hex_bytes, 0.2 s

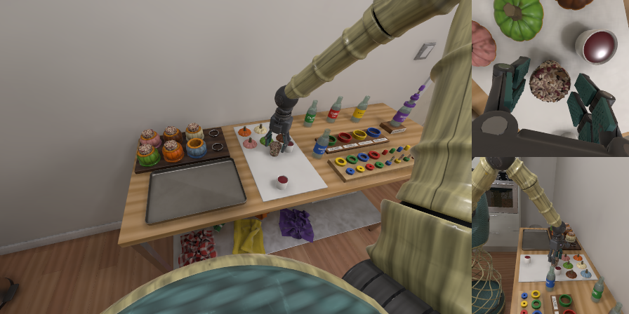R 187 549 626, -1 100 0, 86 1 -52, 67. Base. Head -16 45. Camera 621, 0 71 70, 100 0 0

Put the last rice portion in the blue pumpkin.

80480380280080080095C800800800800800
